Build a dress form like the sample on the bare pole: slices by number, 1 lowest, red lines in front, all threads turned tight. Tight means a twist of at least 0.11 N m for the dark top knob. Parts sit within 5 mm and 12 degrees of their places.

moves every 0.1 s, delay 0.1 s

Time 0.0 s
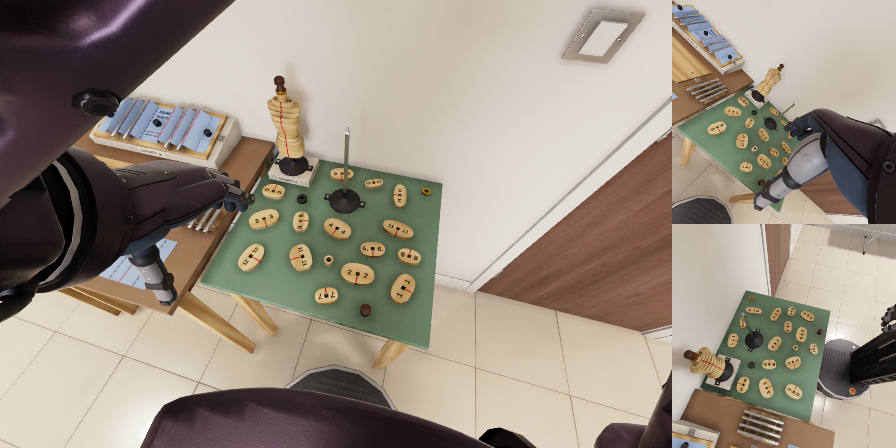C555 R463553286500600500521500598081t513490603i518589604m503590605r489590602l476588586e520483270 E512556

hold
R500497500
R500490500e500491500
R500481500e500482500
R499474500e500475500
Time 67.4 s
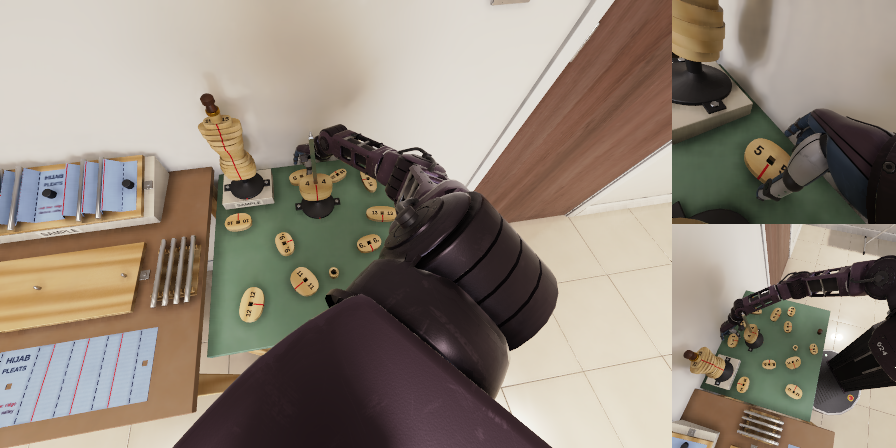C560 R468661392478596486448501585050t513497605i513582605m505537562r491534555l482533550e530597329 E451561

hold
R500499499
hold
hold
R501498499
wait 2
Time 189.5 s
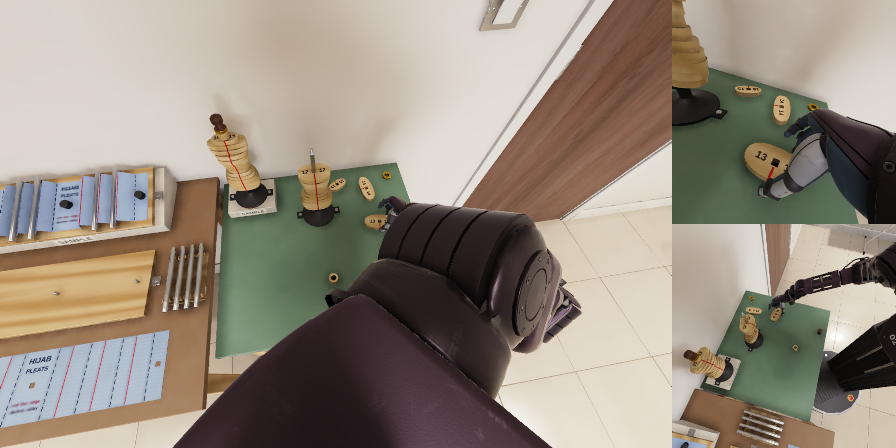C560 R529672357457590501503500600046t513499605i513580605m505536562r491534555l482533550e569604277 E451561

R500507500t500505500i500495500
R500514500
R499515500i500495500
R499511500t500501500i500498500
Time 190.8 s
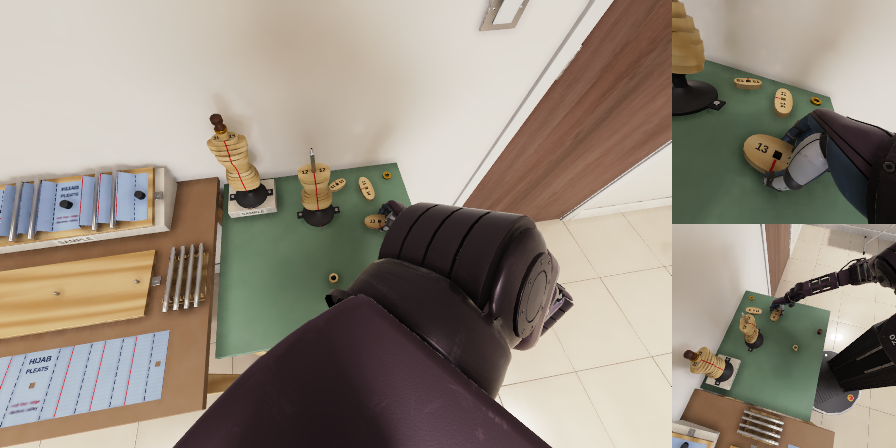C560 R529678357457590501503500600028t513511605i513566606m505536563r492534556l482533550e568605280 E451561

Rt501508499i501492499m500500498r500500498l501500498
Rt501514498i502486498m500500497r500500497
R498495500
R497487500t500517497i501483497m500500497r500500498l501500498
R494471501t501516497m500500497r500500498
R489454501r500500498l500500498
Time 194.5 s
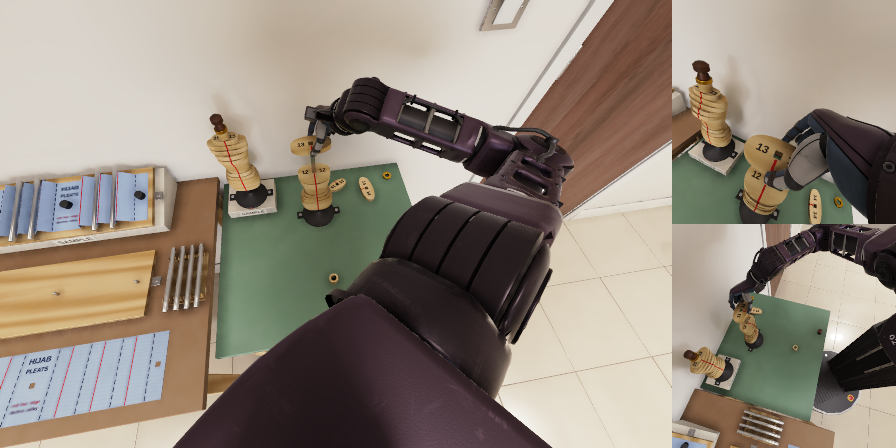C560 R482609367458590493483500599027t512512605i512566606m505537552r492535547l482535542e566579321 E451561

R499513499
R499516499
R499519499
R499528499
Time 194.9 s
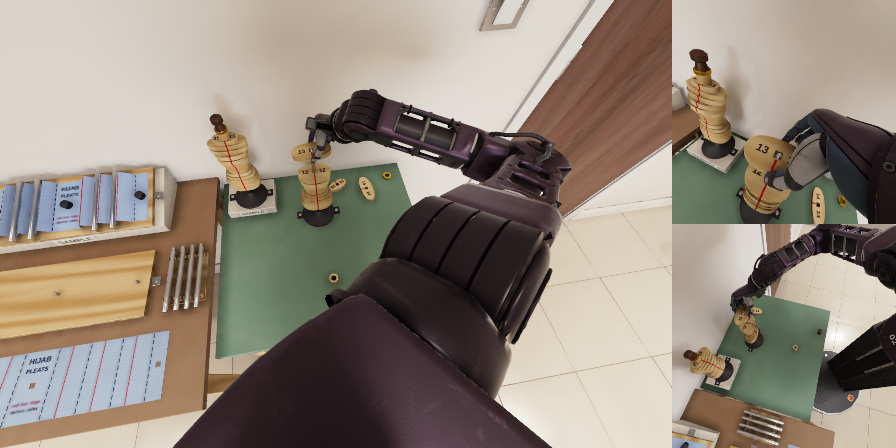C560 R481614367458590493483500599027t512512605i512566606m505537552r492535547l482535542e566581320 E451561

R499535499
R499532499t502516498r499501500
R499523499
R499512499
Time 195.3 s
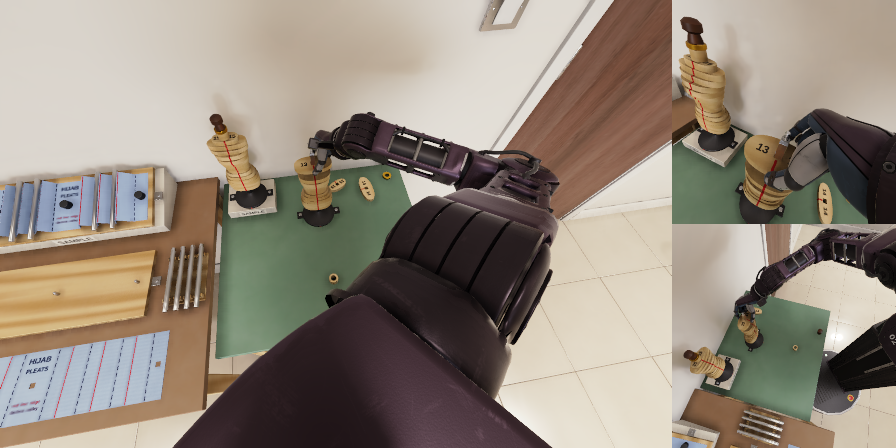C560 R481626367458590493483500599027t512512605i512566606m505537552r492536547l482535542e565588316 E451561

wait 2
Rt502513498i502487498
R499499500t500504500i500496500
Rt500499500i500501500
Rt500497500i500503500
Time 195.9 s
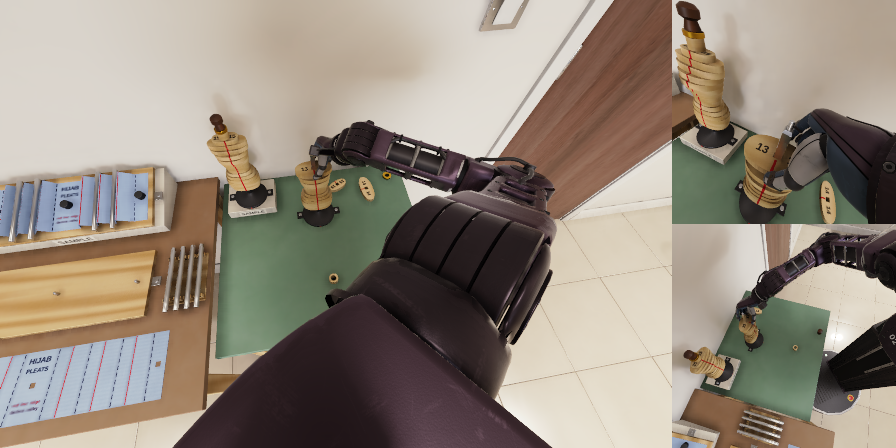C560 R482628367458590493483500599028t512511605i512566606m505537552r491536547l482535542e565588316 E451561

Rt500495500i500505500
R500499499t500491500i500510500m500499504r500500501l500499503
R504494501500501499500t500493500i500508500m500498506r500498505
R511488503500502499500t501497500i501504500m500498506r500499504l501498505
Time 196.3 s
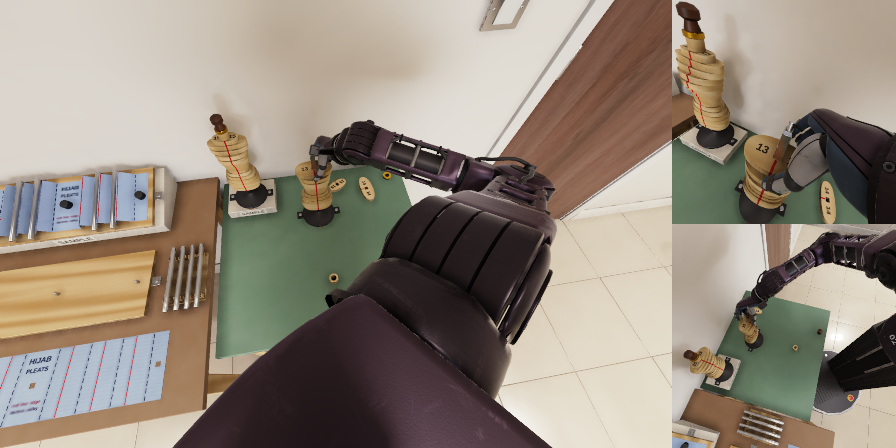C560 R482627367458591493484500599040t512503605i512576606m505536556r491535549l481535544e565588316 E451561

R525488509500506499500m500500505r501498504l500499502
R538493513500511500500m500501504r500498503l501498503
R545506515500522500500m500501503r500499503
R545519514500531500500l501499502e504523472
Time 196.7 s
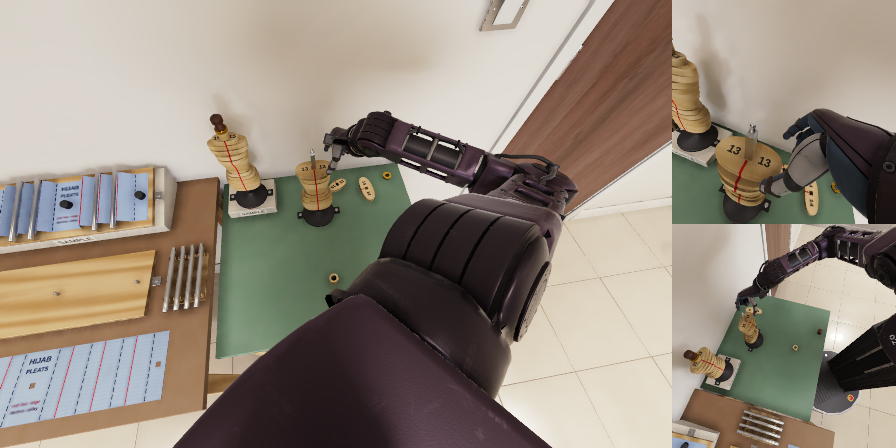C560 R495624372458591499498500600041t513503605i513576606m505536561r492533553l482532548e570586311 E451561

R543532512499537500500
R540540512499538500500r500501501l500500501
R535547513499537500500
R530552515500536500500
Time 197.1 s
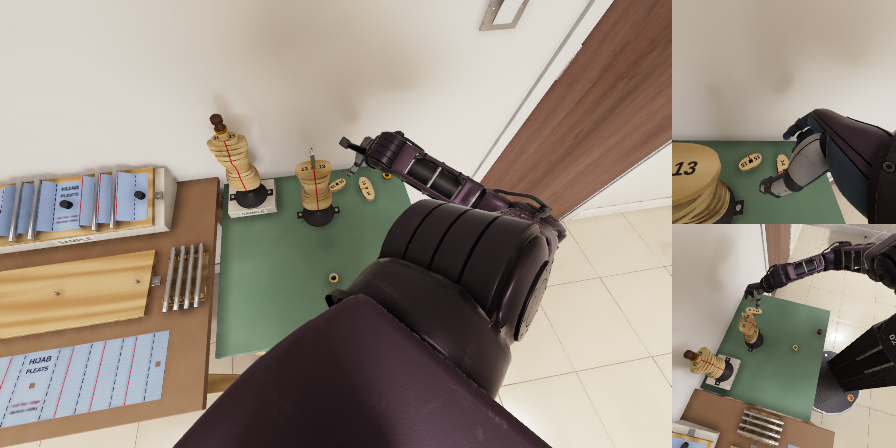C560 R511638377461590517544502590041t513503605i513576606m505536562r492534555l482532549e566599301 E451561

R524557516500536499500r500500501l500501501e460537489
R517558516501535499500e452534497
R511558516501533498500e446529504
R505555515501531498500e443523509
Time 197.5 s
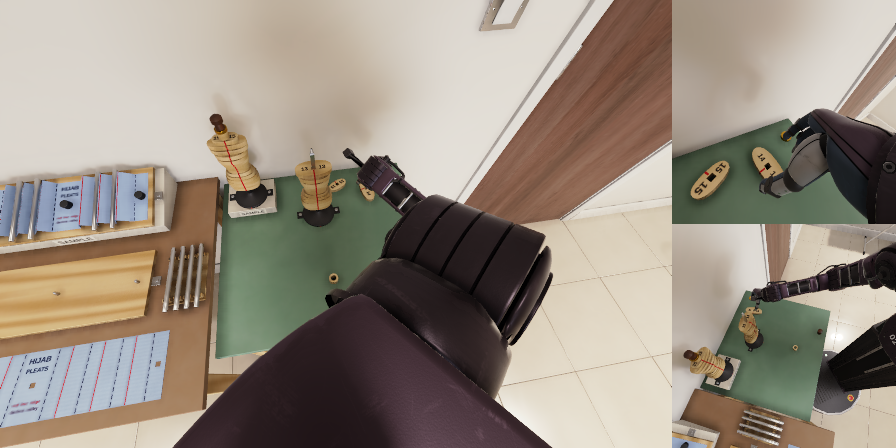C560 R520660384473591532579502562041t513503605i513576606m505536562r492534556l482533550e550612298 E451561

R500543512501524498500
R498529508501516499500
R498514504501508499500
hold
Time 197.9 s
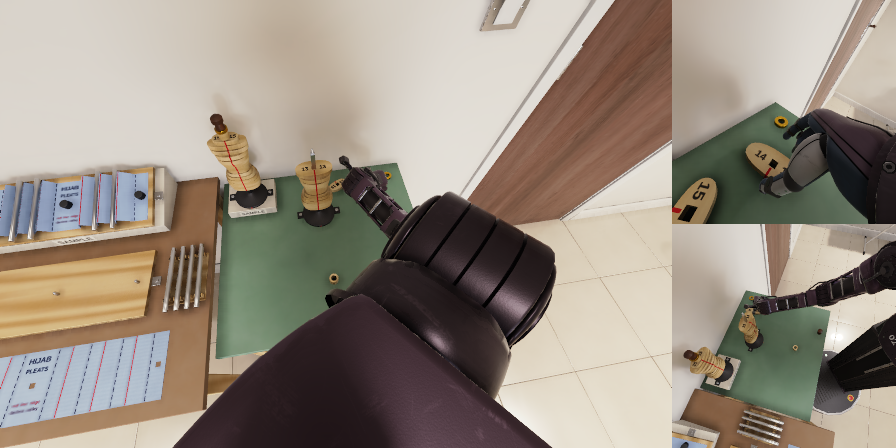C560 R521672388483591538591500541041t513503605i513576606m505536562r492534556l482533550e536616302 E451561

R498500499500501500500
hold
hold
hold
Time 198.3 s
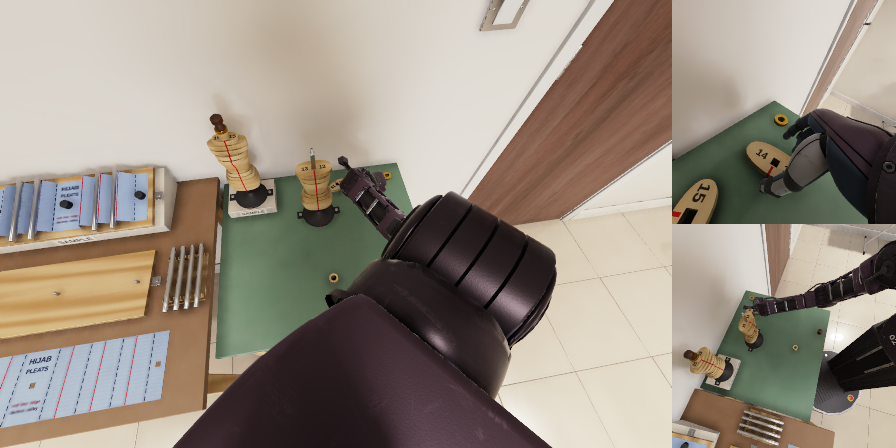C560 R520673388483591539592500540041t513503605i513576606m505536562r492534556l482533550e535616302 E451561

hold
hold
R500499500
R501499500
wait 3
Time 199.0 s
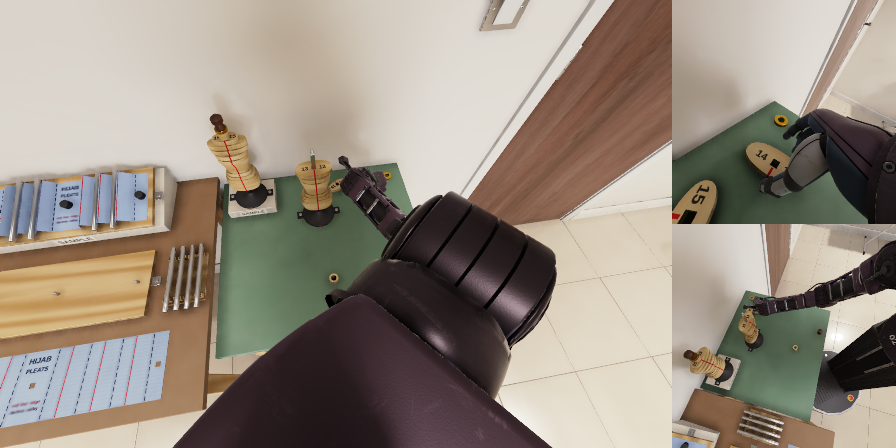C560 R521673388483591539592500540041t513503605i513576606m505536562r492534556l482533550e535616302 E451561

R499507499t500503500i500497500
R499514499
R499515499t500503500
R500511499t500503500i500497500
R500505500t500503500
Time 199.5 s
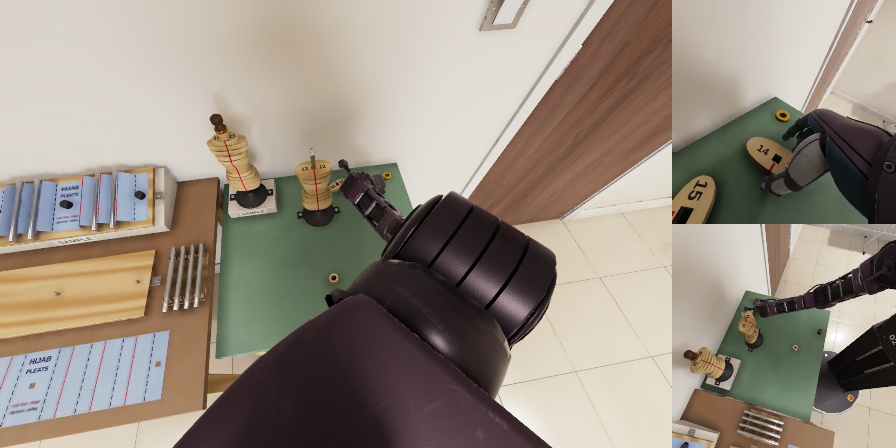C560 R521677388483591538592500540037t513505605i513573606m505536562r492534556l482533550e534616303 E451561

Ri500497500
Rt500499500i500502500
Rt500504500i500497500r500500499l500500499
Rt500502500i500498500r500500499l501500500
Rt500504500i500495500l500500499
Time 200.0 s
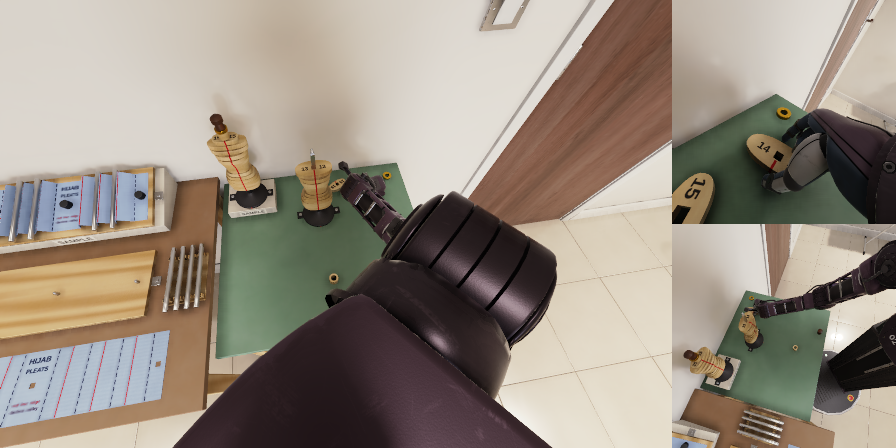C560 R521678388483591539592500540031t513509605i513570606m505536562r492534555l482533550e533616303 E451561

Rt499500500i500500499r500500501l501500500
Rt500503500i500497500r500500501
Rt500505500i500495500
Rt500511500i499488500
Rt500508500i500492500
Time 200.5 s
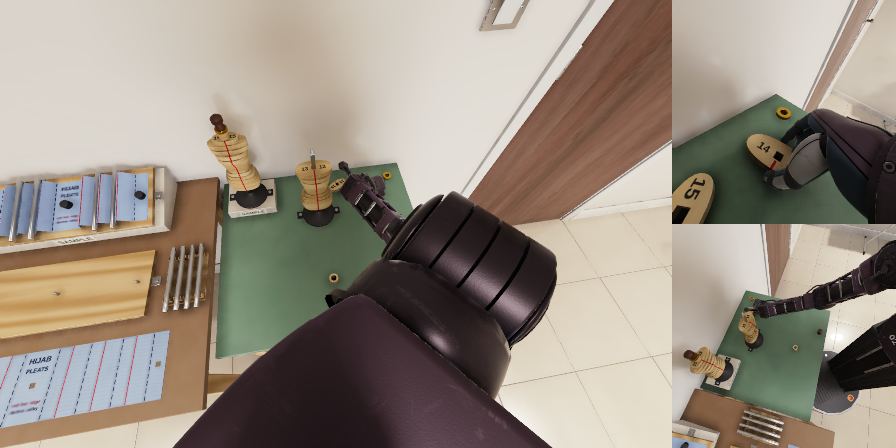C560 R521678388483591539592500540025t513513605i513565606m505536562r492534556l483533550e533616303 E451561

Rt500505499i500495499r500500499
Rt501510497i502490497m500500498r500500497l500500498
R499498499t501515496i502485496m500500497
R498491499500499500500i502486497l500500498
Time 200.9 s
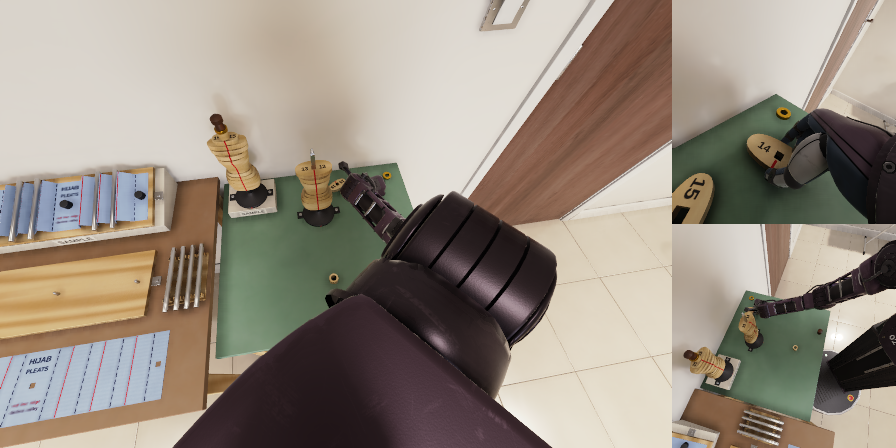C560 R521678388483591539592500540021t513515604i513562605m505536560r492534554l482533548e533616303 E451561

R497480500500496500500t501516497i501485497m500500497r500500498l500500498
R493463502500490500500m500500497r500500498
R488450504500484500500r500500498l500500498e529490501
R483441505500478500500m500500497r500500498e534485506
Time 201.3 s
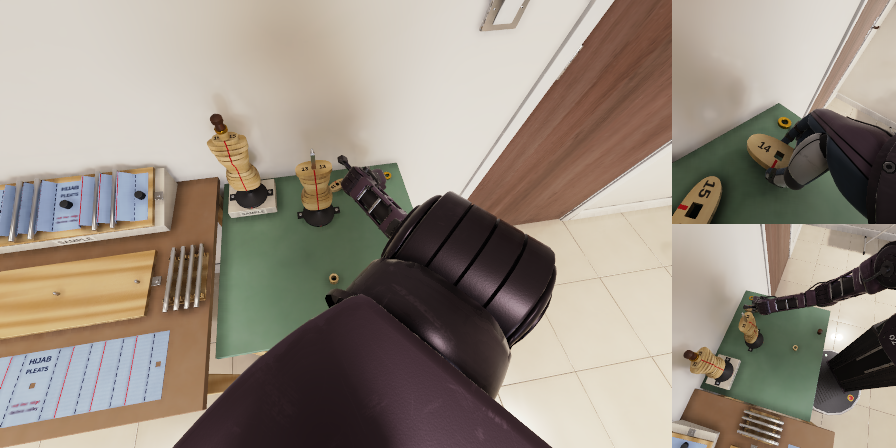C560 R518666389479591536587500550021t512516604i512562605m505536557r492533552l482533546e540615302 E451561

R480438505500474500500e535480511
R478437504500471500500m500500498r500500498l500501498e535476514
R477438503500470500500e533471518
R476439500500469500500m500501498r500501498e531467520
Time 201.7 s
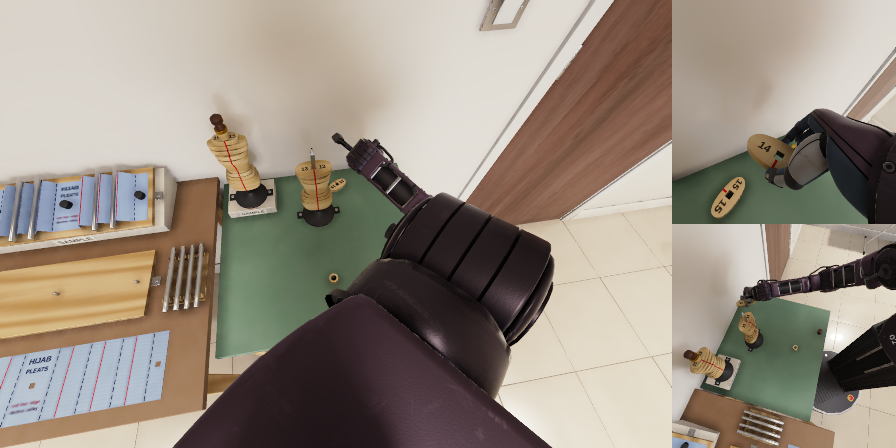C560 R510643390468591527564500577021t512516604i512562605m505536554r492533549l482534544e552606307 E451561

R476438497500469501500
R476439492500469501500
R477440487500469501500r500501499l500501499
R477443481500468500500
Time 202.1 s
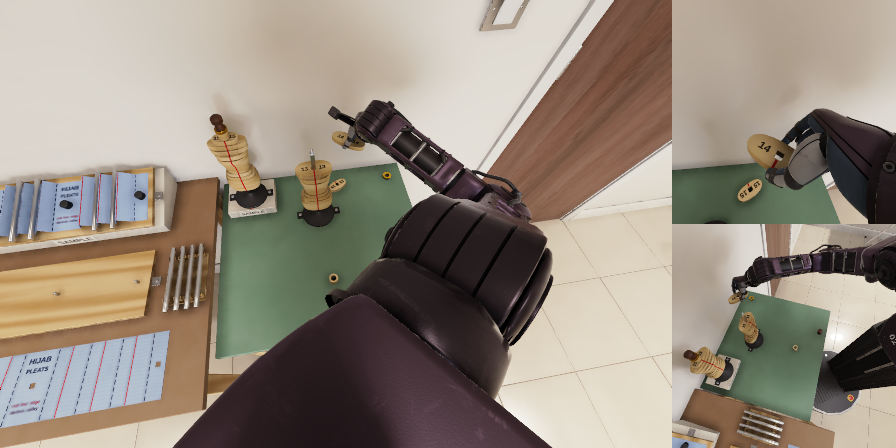C560 R502623388460591514533500594021t512516604i512562605m505537553r492534548l482534544e560597312 E451561

R477447474500468500500
R476455468500468500500
R475466464500470501500t501515497r499501499
R472485467499476501500e504486506
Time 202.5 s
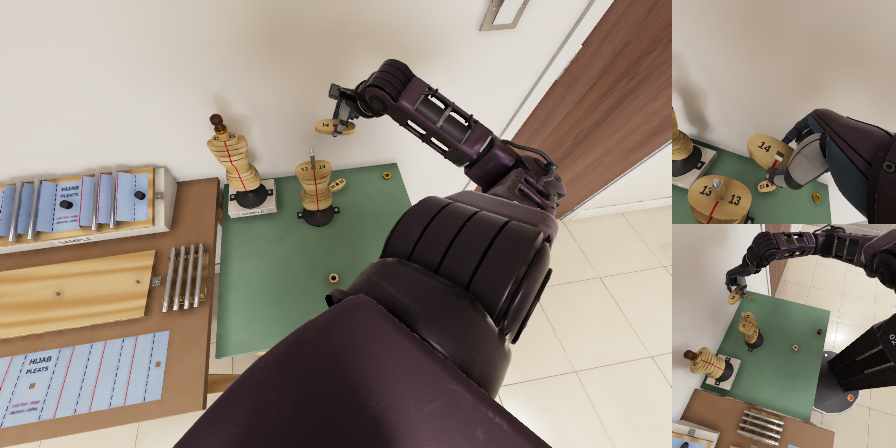C560 R492603376459591495488500599021t512516604i512562605m505537553r492535547l482535543e567583317 E451561

R470500472499482501500
R473510482499490500500
R479511490500495500500
R488507496
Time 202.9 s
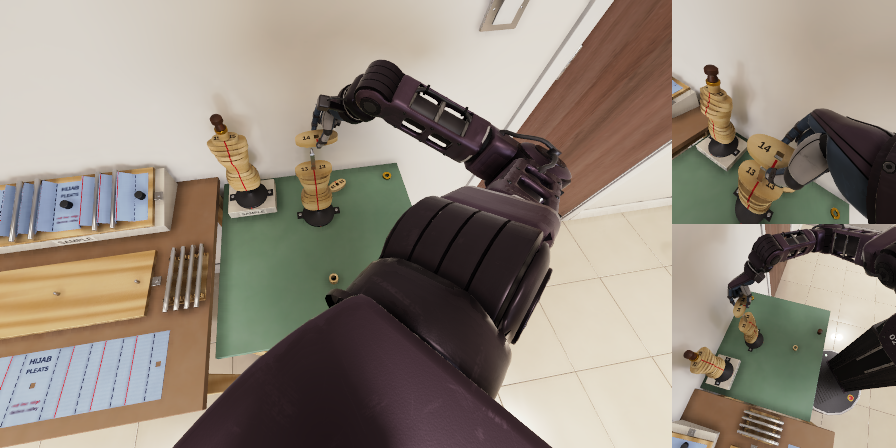C560 R483605367460591488471500596021t512516604i512562605m505537553r491536547l482535543e566581320 E451561

hold
hold
R500500500
R499504499500501500500
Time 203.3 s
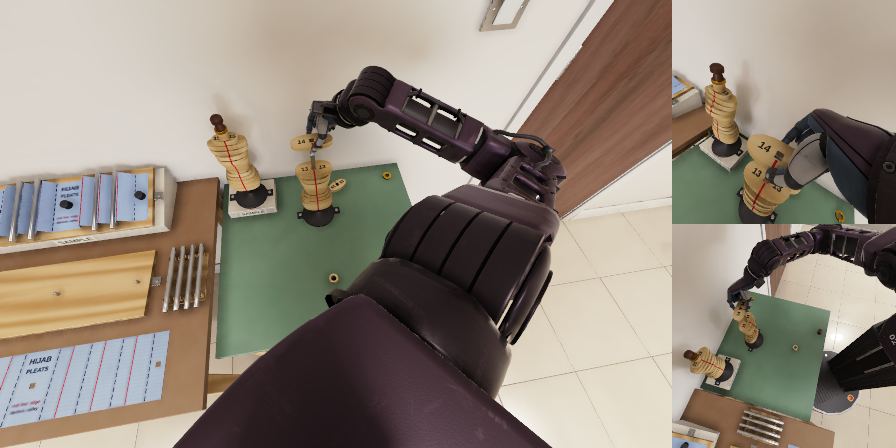C560 R482606367460591488471500596021t512516604i512562605m505537553r491536547l482535543e566581320 E451561

R498508498500502500500
R498510498
R498510498
R499511499
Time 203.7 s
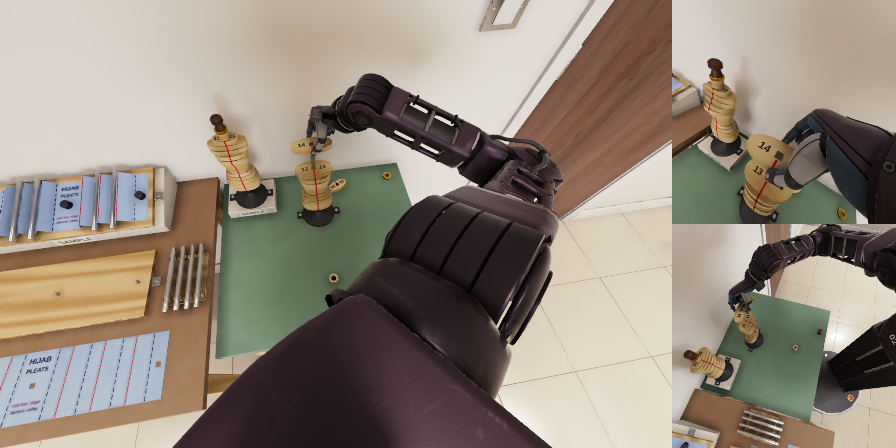C560 R481609367460591488472500596021t512516604i512562605m505537553r491536547l482535543e565583319 E451561

R499512499
R499514500
R499516499
R499522499
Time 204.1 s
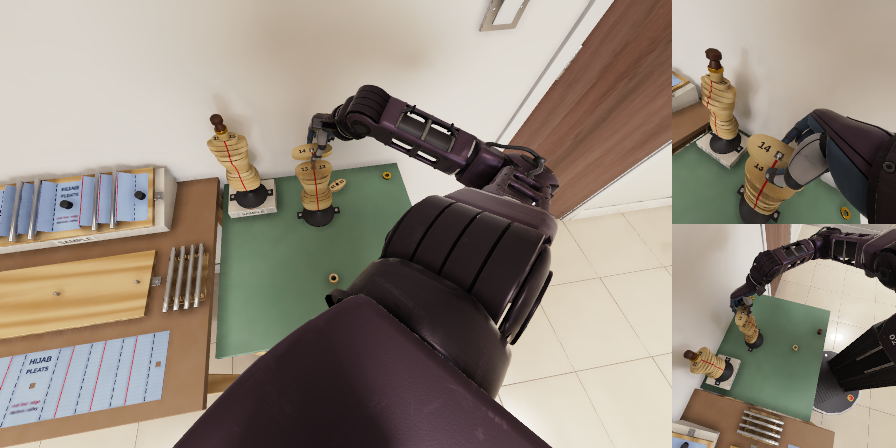C560 R481613367460591488472500596021t512516604i512562605m505537553r491536547l482535543e565585318 E451561

R500528499
R500526499
R499520499
R499510499t500515497i503484497
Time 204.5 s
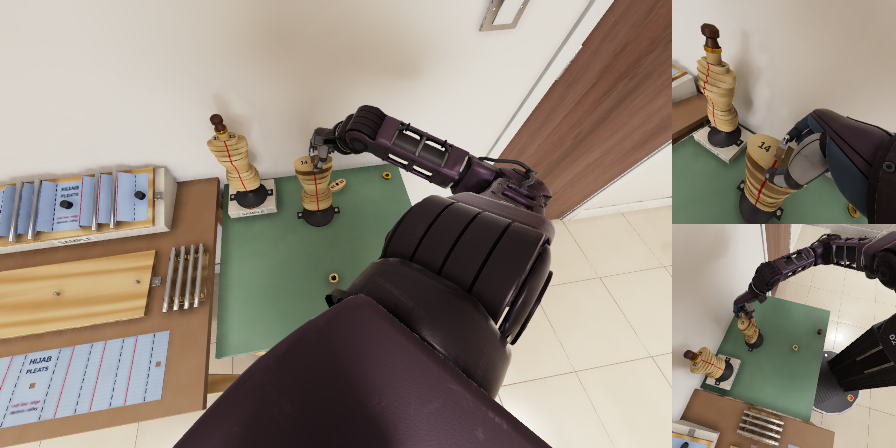C560 R481624367459591488472500596021t512516604i512562605m505537553r491536547l482535543e564590315 E451561

hold
hold
hold
Rt501508499i500492499
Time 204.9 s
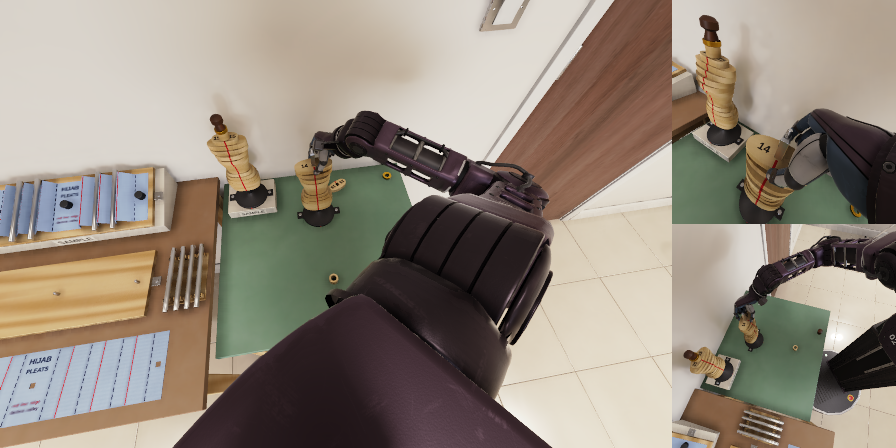C560 R481625367460591488472500596021t511516604i514562606m505537553r491536547l482535543e564591314 E451561

Rt501500500i499500500
Rt501498500i500502500
Rt500496500i500504500
R499499500t500491500i500509500m500499502r500500501l500500501
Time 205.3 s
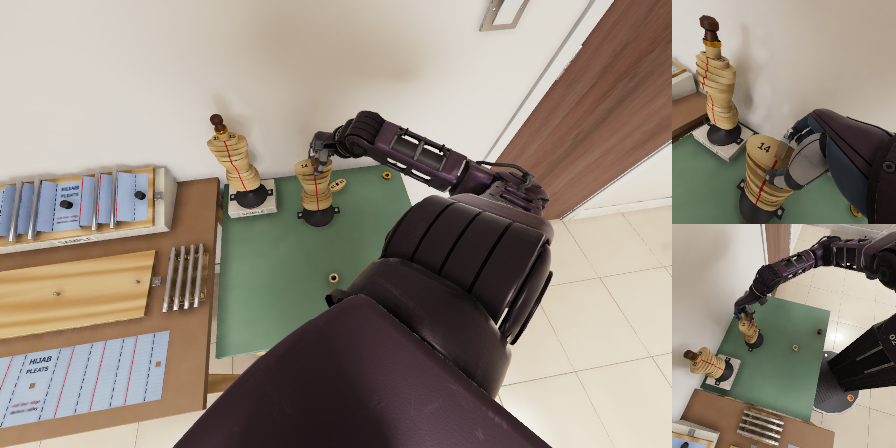C560 R481625367460591488472500596025t512514604i513565606m505537553r491536547l482535543e564591315 E451561

R500498500m500500505r501497503l500498504
R504494501t501494500i500505499m500500505r500498505l500499503
R512490502500498500500t501498500m500500505r500499503l501498505
R524491506499494499500m500500505r500500502
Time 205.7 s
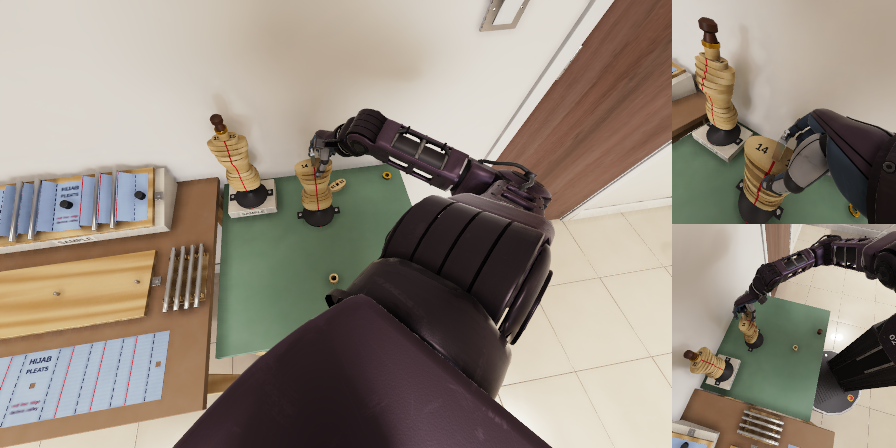C560 R483623367460591488472500596036t512506604i513572605m505537558r491534551l481534547e565589315 E451561

R535497510499489498500i499500500r500501503
R537512515500486497500
R532527518501485497500m500500501r500501503l500500501
R521541521502485495500r500500502l500500501
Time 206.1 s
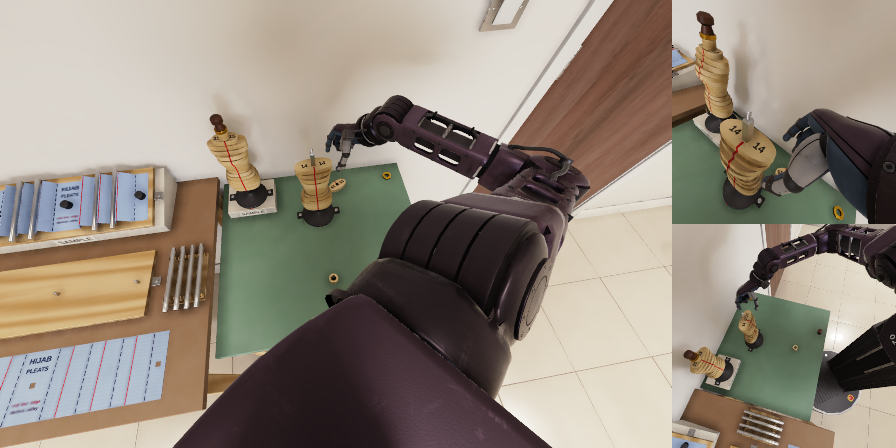C560 R496626372465592481457502590036t512506604i512572605m505537562r492534554l482533549e571580315 E451561

R511547523503486494500
R502550524505487492500
R498551523506488491500
R495551522508489491500
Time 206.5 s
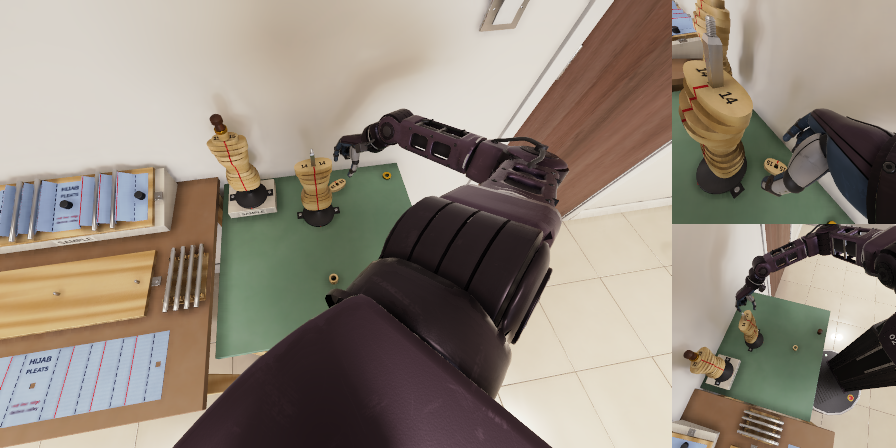C560 R500645381477595481442502581036t512506604i512572605m505537562r492534555l482533550e563584321 E451561

R493552521508490491500
R492552520509491491500
R491550518509492491500
R492540513508494493500
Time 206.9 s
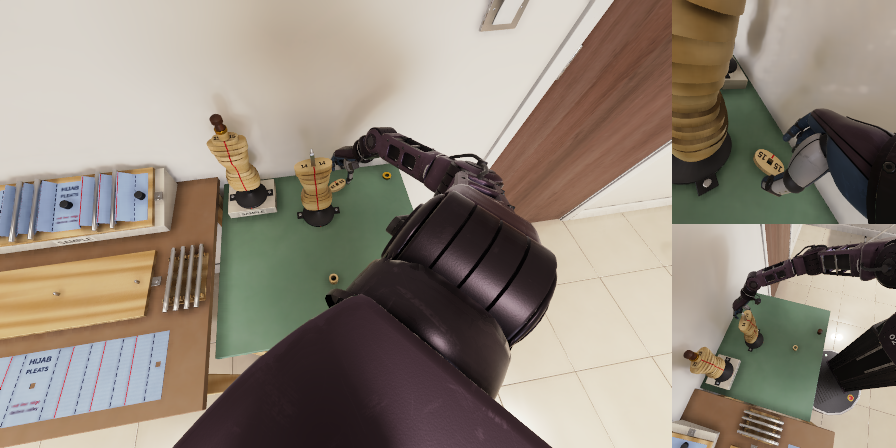C560 R498665390489599489432501574036t512506604i512572605m505537562r492534555l482533550e546596323 E451561

R494528508506497495500
R498514504
hold
R500500500501500500500
